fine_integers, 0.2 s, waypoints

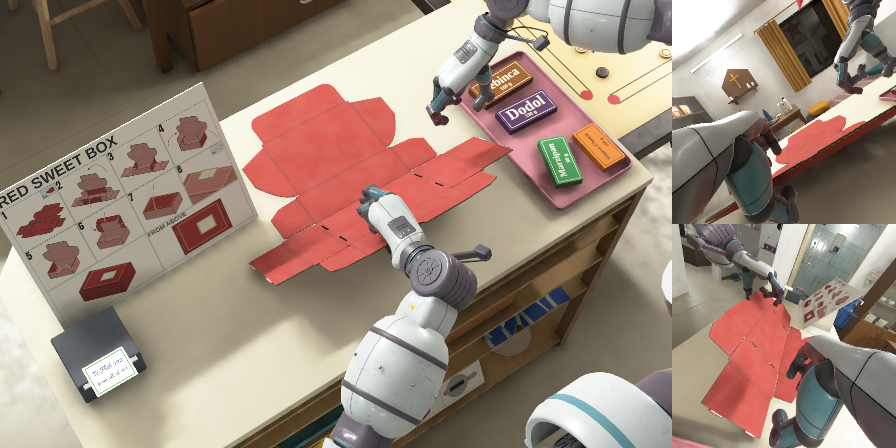R 785 -180 109, -16 2 -99, 11 99 0, 35, tips 23 20 139, 23 96 141, 9 55 93. L 660 100 114, 45 0 -89, -89 0 -45, 35, tips 23 -20 140, 23 -96 141, 8 -55 93. Base. Camera -32 662 1627, 42 -29 -86, -55 -84 1
78458,-17994,10927,-1626,-29707,-116,3464,2280,2032,13909,2309,9610,14100,868,5464,9293,65982,10010,11357,-19625,19632,-4729,3519,2286,-1993,13971,2302,-9648,14129,848,-5455,9305,0,0,0

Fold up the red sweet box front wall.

74672,-13043,12314,-1569,-29780,-128,3479,2275,2011,13905,2275,9635,14084,859,5419,9275,62823,9926,4973,-19696,19676,-4609,3412,2309,-2062,13890,2291,-9633,14123,848,-5420,9283,12,-29,0
